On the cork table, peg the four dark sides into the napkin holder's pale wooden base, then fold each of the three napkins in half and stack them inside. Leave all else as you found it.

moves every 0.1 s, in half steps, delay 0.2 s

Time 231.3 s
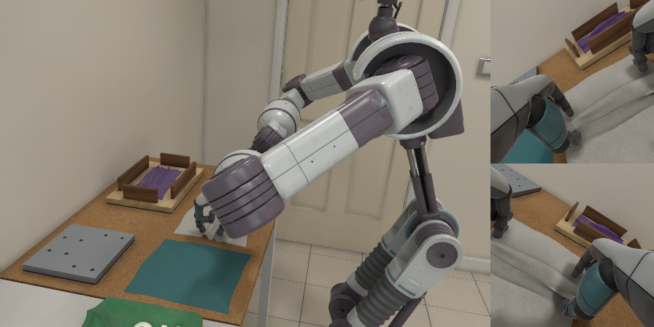C522 R497672594499600496403500523032t522522653i522593655m509555592e562597697 L486672545500600505597501477018t521467652i522413654m509445583e505587424

Rt499495500 Lm500500504
Ri501500500 Lt500501500
Lm500500502
Ri500501500 Lm500500502
hold
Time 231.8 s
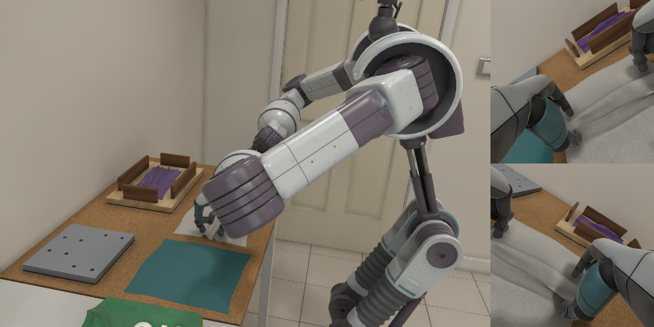C522 R497672594499600496403500523035t521519653i522594654m509555592e562597698 L486672545500600505597501477019t521469653i522412655m509446590e505587424

hold
Ri500501500 Lm500500501
hold
Ri500502500
hold
hold
Rt500497501i500502501
hold
Ri500503501
hold
hold
hold
Rt500496500i499504500
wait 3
Ri500505500
hold
Rt501496499
hold
hold
Rt500501500
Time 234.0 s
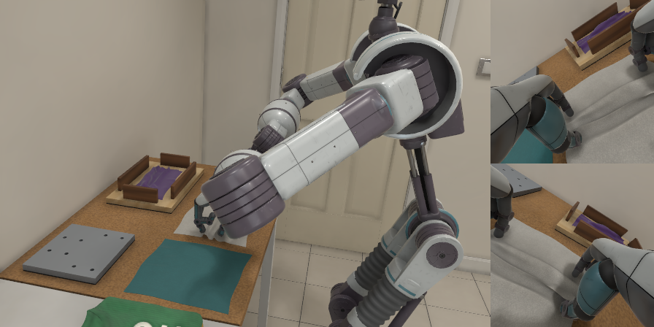C522 R498672594499600496403500523037t522518653i521596654m509555592e562597698 L486672545500600505597501477019t521469653i522412655m509446591e505587424

Rt500503501
hold
Rt500503500
Rt500503500
Rt499503500
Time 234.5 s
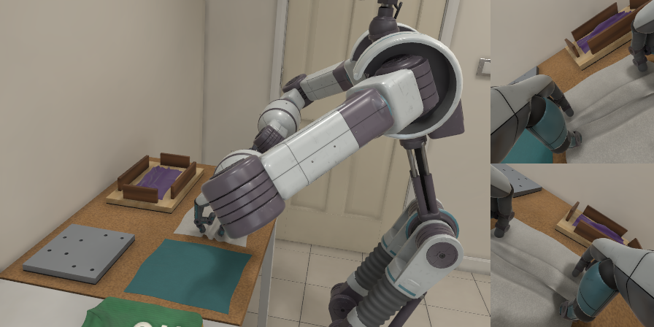C522 R498672594499600496403500523037t522518653i521597654m509555592e562597698 L486672545500600505597501477019t521469653i522412655m509446591e505587424

Rt499503500
hold
Rt499504500
Ri500503501 Lt500501500i500502500m500500501
Lt500502500m500500502
Lt500502500i500501500
R498508502
Rt500502499
Li500502500
hold
Rt500499500
Rt500498500
Li500503500
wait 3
Ri499504500
hold
hold
Li500503499
Li501504499
Ri500504500
hold
hold
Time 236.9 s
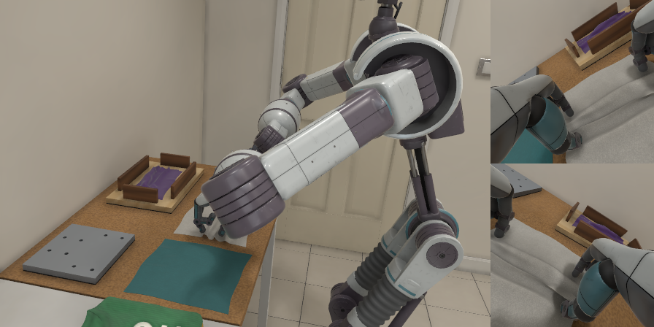C522 R498672594499600496403500523035t521520653i521596654m509555592e562597698 L486672545500600505597501477022t521471653i522412654m509446593e505587424

Lt500501500
hold
Rt501499501
Li500504500
hold
Lt500498500i500503500
Rt500498500 Lt501494499i501506499m500500498
Lt501493499m500501496
Lt500502500i500501500m500500501
hold
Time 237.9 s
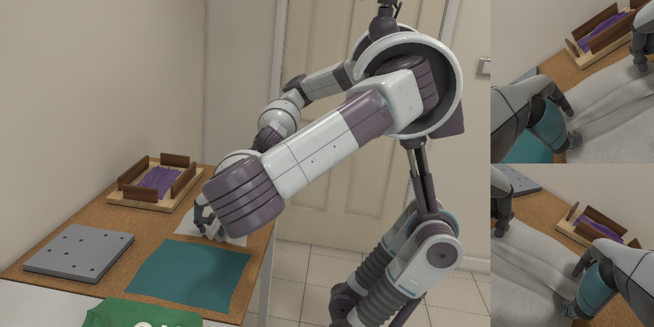C522 R498672594499600496403500523035t521520653i521596654m509555592e562597698 L486672545500600505597501477017t522467652i522413655m509446591e505587424

hold
Rt500497500
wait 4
Rt501498500 Li500502500
hold
hold
Rt500499501
Rt500500501
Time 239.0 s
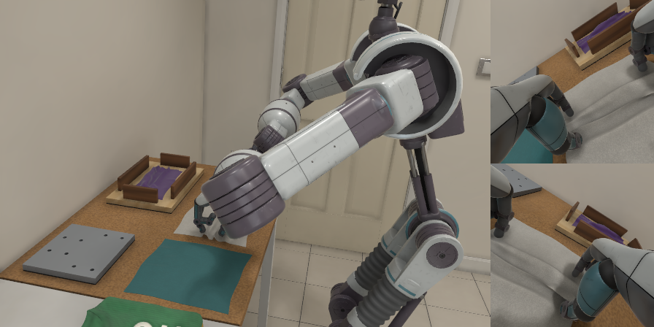C522 R498672594499600496403500523036t522519653i521596654m509555592e562597698 L486672545500600505597501477022t521471653i522412655m509446593e505587424

Li500503499
hold
Ri499504501
hold
Rt500500499
Ri499504500 Li500504500
hold
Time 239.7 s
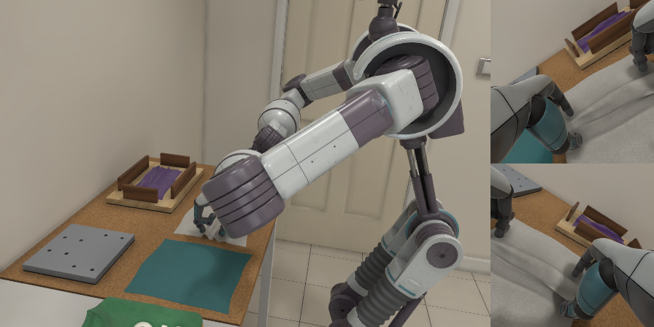C522 R498672594499600496403500523036t521519654i521596655m509555592e562597698 L486672545500600505597501477022t521471653i522412654m509446593e505587424

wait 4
Lt500498500
Ri500504500 Lt501497500i501504500
R498506502 Lt501484497i502517497m500500497
L502508498t503473492i505529491m500501496
Rt500501500 Lt503470490i506534489m500501496
L500504500t502483495i503518494m500500496
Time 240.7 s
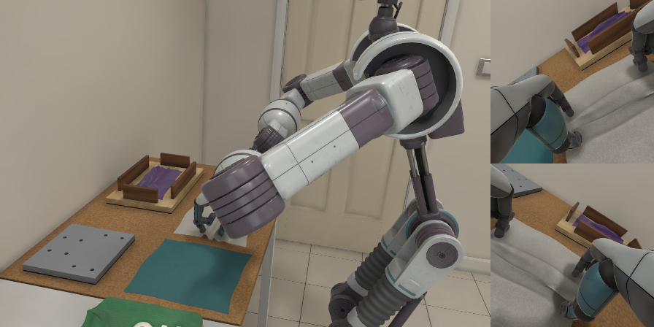C522 R498672594499600496403500523036t521519653i521596655m509555592e562597698 L486672545500600505597501477010t522462652i523418654m509446592e505587424

Lt500494499i500506499m500500496
Lt499499501i499501501m500500496
Lt499501501i499499501m500500496
Lt499503502i499498502m500500496
Lt499503502i499497502m500500496
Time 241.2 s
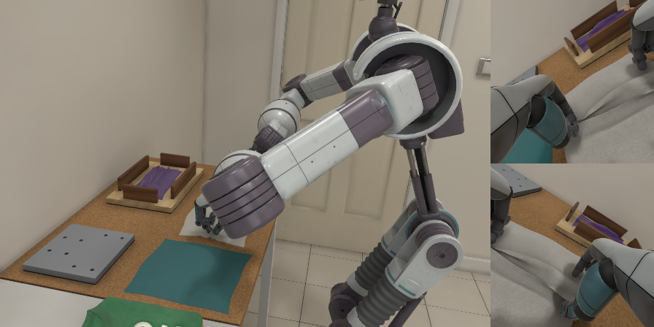C522 R498672594499600496403500523035t521520653i521596655m509555592e562597698 L486672545501600504597500477000t523452650i525432652m509446585e505587424

Lt499504502i499495502m500499497
Lm500499500
Lm500499503
Lm500500505
Li499496502m500500505
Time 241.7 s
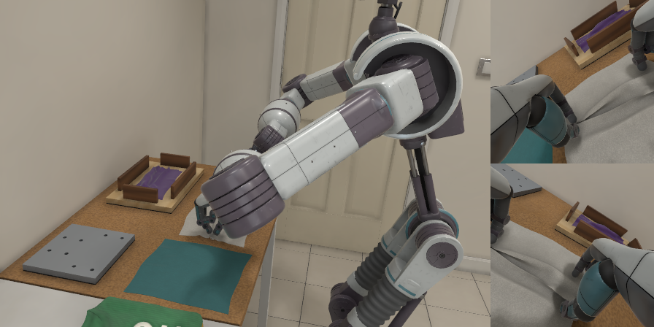C522 R498672594499600496403500523035t521520653i521596655m509555592e562597698 L486672545501600504597500477000t522454652i525431653m509445581e505587424

Lt499504501m500500504
Li499495502m500500503
Lt500502501i499496501m499500503
hold
Lm500500502
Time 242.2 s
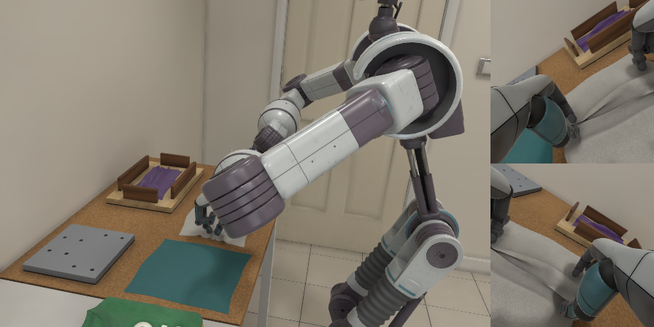C522 R498672594499600496403500523035t521520653i521596655m509555592e562597698 L486672545501600504597500477000t521456653i525430654m508445589e505587424

hold
hold
Lm500500501
hold
hold
hold
hold
hold
Ri499504500
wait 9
Rt500500501i500503501
hold
hold
hold
Ri500503500
hold
hold
Rt500499499
hold
hold
hold
hold
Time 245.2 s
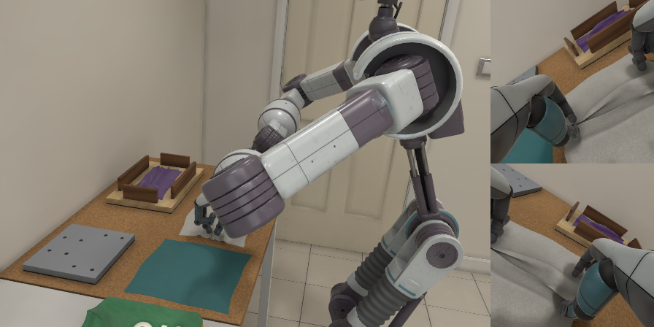C522 R498672594499600496403500523036t521519653i521596655m509555592e562597698 L486672545502600504597499477000t522456653i525430654m509445591e505587424

Rt500501500
hold
Ri500504499
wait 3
R498504500t500495501i499507501
R498502500
Rt500494500i499507501
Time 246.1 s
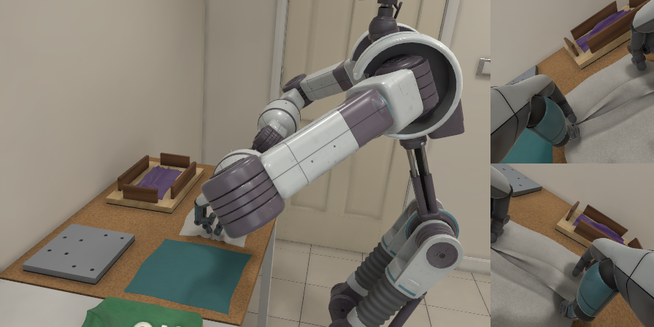C522 R498672594500600496403501523036t521520653i522598654m509555592e562597697 L486672545502600504597499477000t522456653i525430654m509445591e505587424

R498506502
Rt500500499i500505500
Rt500501500
hold
hold
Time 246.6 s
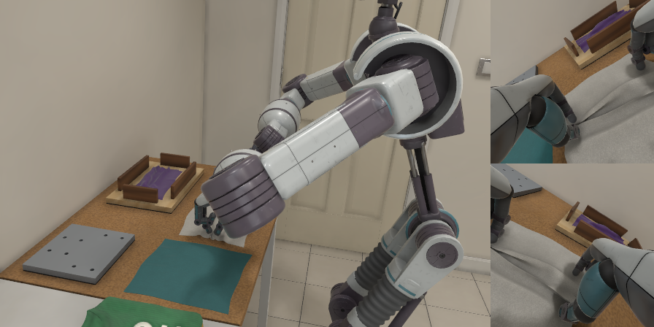C522 R498672594499600496403500523042t521515653i521600655m509555592e562597697 L486672545502600504597499477000t522456653i525430654m509445591e505587424

Rt500504500i500498500 Lt500498500i500500501
Rt500505500i500495500 L498504500t500495499i500503500m500500497
Lt501494498i501504499m500500496
Rt500505500i500495500 Lt501493498i501505498
Ri500495500 Lm500500496
Rt500504500 Lt500496499m500500496
Rt500504500i501495500 Lm500500496
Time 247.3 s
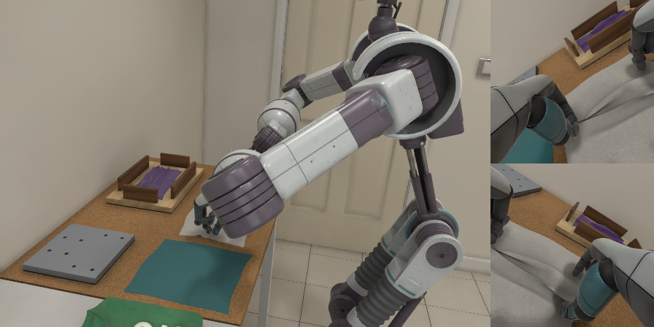C522 R497672594499600496403500523037t521519653i521598655m509555592e562597697 L486672545501600504597500477000t522452652i525432653m509445587e505587424

Rt500504500 Lm500500496
Rt500505500 Lm500500496
hold
Rt500505500 Lm500499497
Ri500499500
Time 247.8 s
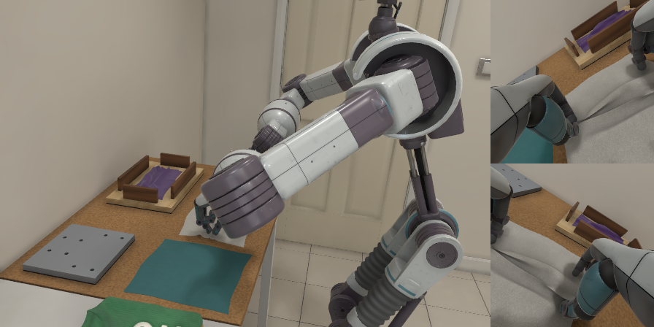C522 R498672594499600496403500523035t521521654i521598655m509555592e562597698 L486672545501600504597500477000t522451652i525432653m509445580e505587424

Rt500505500
Rt500503499i500497500
Rt501506499i501493500m500500498
Rt500508498i501490499m500499496
Rt500507499i501490499
Rm500500496
Rt500503500i501491499m500500496
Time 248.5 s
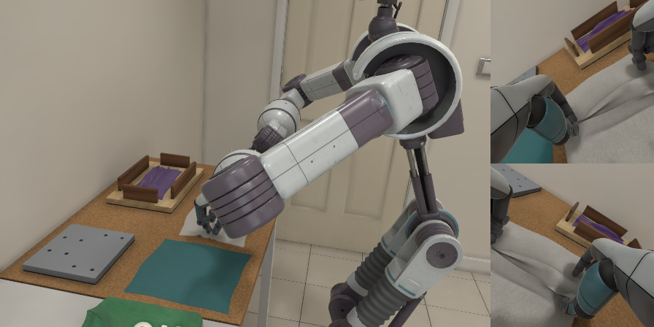C522 R497672594499600496403500523027t522528652i521596655m509554590e562597697 L486672545501600504597500477000t522451652i525432653m509444578e505587424

Rt500503500i501491499m500500496
Rt500503500m500500496
Rt500503500i501492500m500500496
Rt500503500m500500496
Rt500504499i501492499m500500497
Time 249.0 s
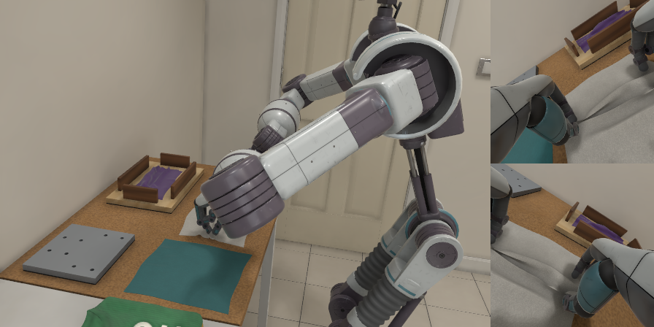C522 R497672594499600496403500523020t522532652i522591654m509554584e562597697 L486672545501600504597500477000t522451652i525432653m509444578e505587424

Rt500504500i501491499m500501497
hold
Rt500502500m500501499
Rt500503500i501492499
Rt500503499i501492499
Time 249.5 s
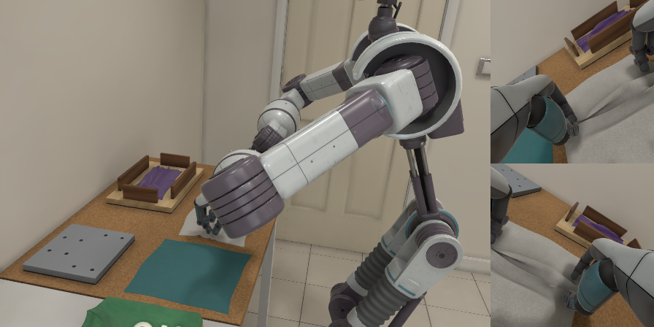C522 R497672594499600496403500523014t522537652i522588654m509555579e562597697 L486672545501600504597500477000t522451652i525432653m509444578e505587424

Ri501492499
Rt500502500i501492499
hold
Rt500502500i501493499
Ri501493499
Rt500503500i501493499
Ri501493499
Rt500502500i501493499
Rt500503499i501492499
hold
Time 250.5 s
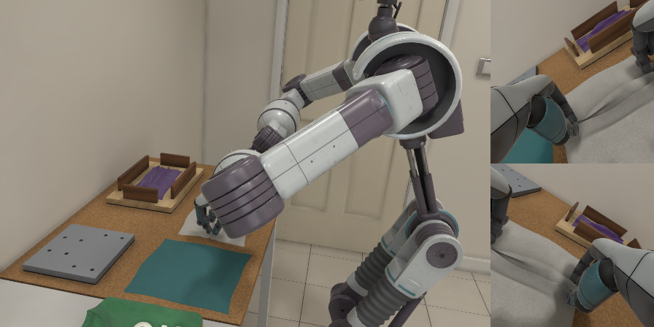C522 R497672594499600496403500523005t522543652i523581654m509555579e562597697 L486672545501600504597500477000t522451652i525432653m509444578e505587424

hold
Rt500502500i501493499
hold
hold
Rt499502500i501492498
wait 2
Rt500502500
hold
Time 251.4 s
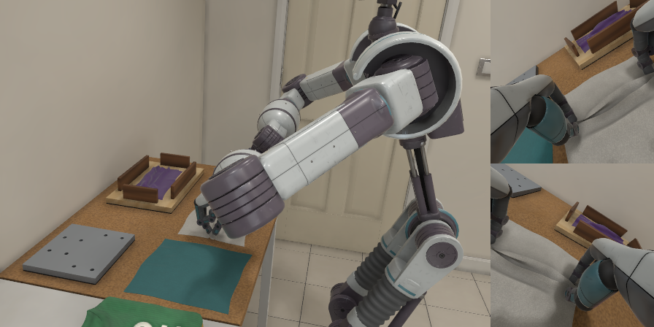C522 R497672594499600496403500523000t522547651i524576654m509555579e562597697 L486672545501600504597500477000t522451652i525432653m509444578e505587424

Ri501495499
hold
Rt500502499
hold
Ri500496499
hold
hold
R502502500
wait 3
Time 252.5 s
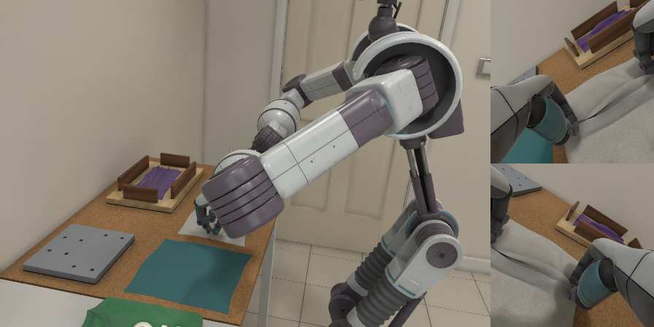C522 R498673594500600496403501523000t522549651i524572653m509555579e562597697 L486672545501600504597500477000t522451652i525432653m509444578e505587424

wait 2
R500486500 L502488500
R500470500 L502470500
R498456498 L500456502
R500454498i500499500e490478505 L500454502
R500452498e490476505 L500454502
R500454500e491478505 L498452502
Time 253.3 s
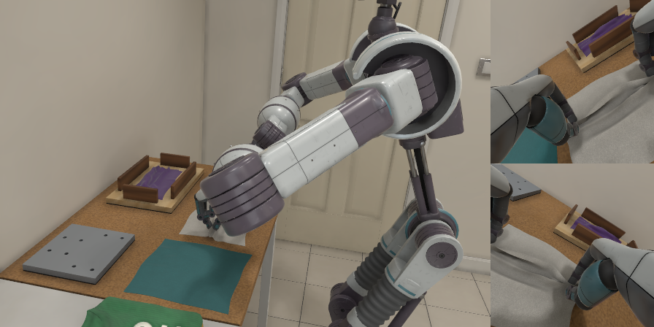C522 R498666594499600496403501523000t522549651i525570653m509555579e561594698 L486665545501600504597500477000t522451652i525432653m509444578e504584423

R500456500t500501500e492480503 L500454502
R500464500e492484503 L502464500
R498476498 L500478500
hold
R500500500t500502500i500498500 L500500500
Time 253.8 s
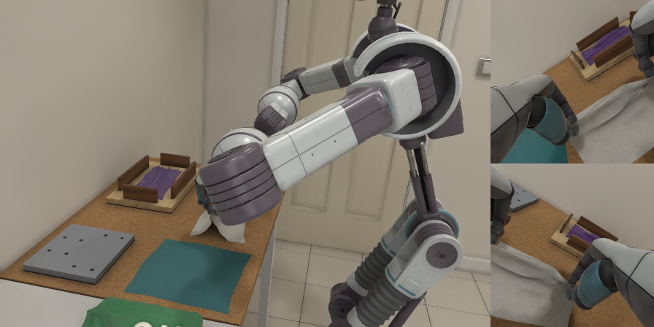C522 R498655594499600496403500523000t522549651i525570653m509555579e559590700 L486654546501600504597500477000t522451652i525432653m509444578e503579422

hold
hold
Rt500503499i501497499
hold
hold
Ri500497499
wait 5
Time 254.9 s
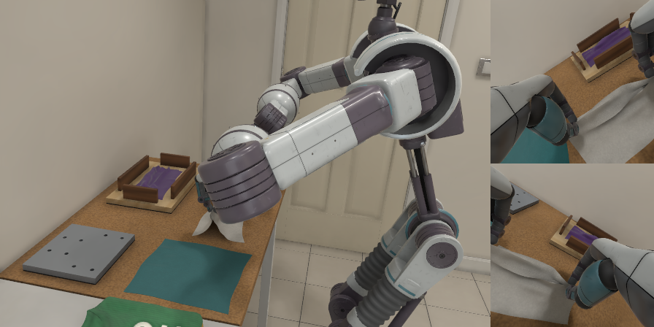C522 R498654594500600496403501523000t522549651i525570653m509555579e559590699 L486654546501600504597500477000t522451652i525432653m509444578e503579423

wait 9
R497480514 L497480514e487488513
R491460529 L491460529e473482528
R484442547500500502500 L484442549e462478543
R481444558500498500500 L481444558e455482556
R471444572 L471446572e450484570
R465458579 L467460579500498500500e448490582
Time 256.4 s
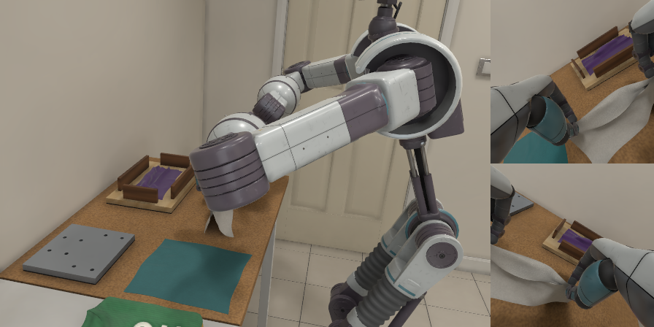C522 R495644602499600496403500523000t522549651i525570653m509555579e565581705 L483643554501600504597500477000t522451652i525432653m509444578e496575431

R454472588 L456472590e450494590
R447486596 L451484596e453498596
R445492599 L447492598e459502597
R443492597500498502500 L445494595e465502593
R438496587500498504500 L440498587502498502500e473502582
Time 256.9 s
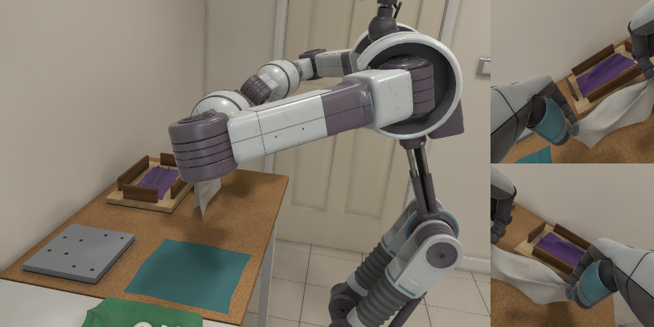C522 R483637625500600496403501522000t522549651i525570653m509555579e579570713 L472637578502600504597499478000t522451652i525432653m509444578e483574454

R433502574 L433502574502498504500e480502570
R423508555501500506500 L423508553501500508500e490504549
R416512539501500510500 L417514535503500510500e495504530
R415520524501500510500 L414522522505500510500e498508518
R418526517503500510500 L416528517505500510500e499514514
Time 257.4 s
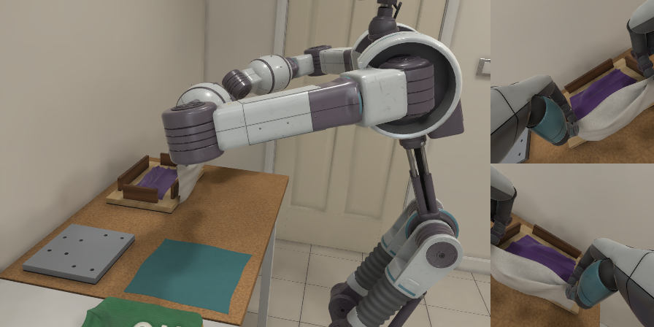C522 R464638643496600496402497521000t522549651i525570653m509555579e579568714 L453638595498600504598503479000t522451652i525432653m509444578e478574471

R422530515505502514500 L422532515505500514500e501518512
R428538514505502516500 L428538514505500516500e503524512
R433542512502500518500 L433542512504500518500e505526514
R435546512502500518500 L435546510504500518500e505530514
R441548511504500518500 L441550511504500518500e507532515
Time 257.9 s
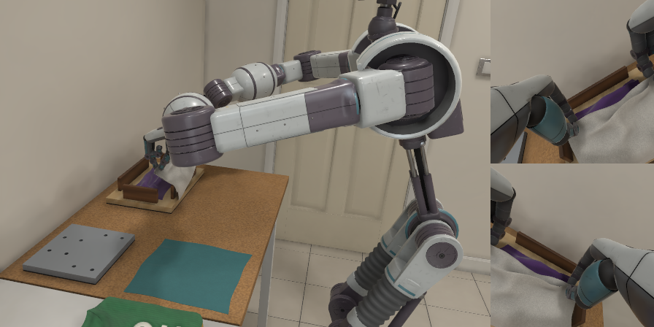C522 R443646648486599499403486521000t522549651i525570653m509555579e569574709 L433646600487599507597514479000t522452652i525432653m509444578e478578476

R447552507505500516500 L447552509505500516500e507534515
R455548508503500516500 L455550506505500516500
R465550505503500514500 L463548505505502514500
R476544504503500510500 L474542504
R482536500 L482536500502500504500
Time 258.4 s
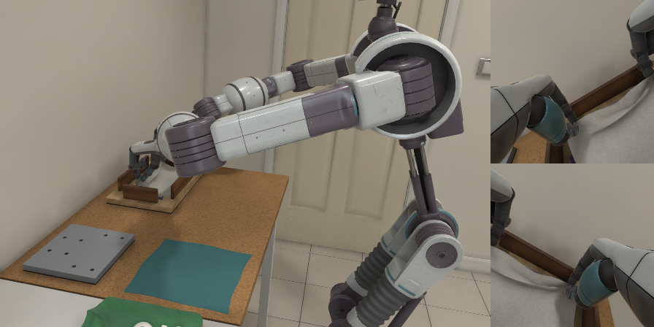C522 R429659651473596502406473520000t522549651i525570653m509555579e564584704 L419658603475596510594527479000t522452652i525432653m509444578e480586481

R490522499 L490524497
hold
R500502498
hold
hold
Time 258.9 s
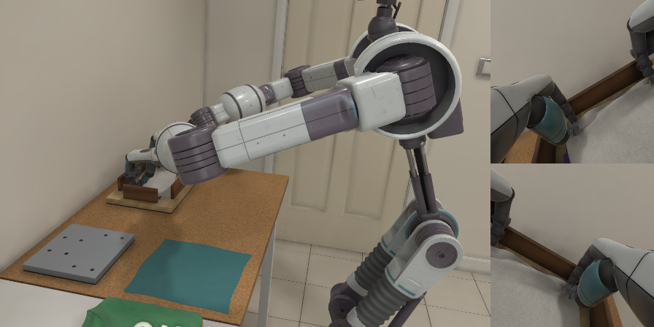C522 R427663651471596502406471520000t522549651i525570653m509555579e563588702 L416663603473596511594529479000t522452652i525432653m509444578e481590482

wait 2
Rt500499500i500501500m500500501 Lt500498499i500502499m500500501
Rt499486502i498512502m500498504 Lt500504501i499496501m500499504
Rt499471502i497526501m500500507 Lt500511501i499489501m500500508
Rt499469502i497528501m500499508 Lt500513502i498487502m500501508
Rt500478500 Lt500510501i499491501
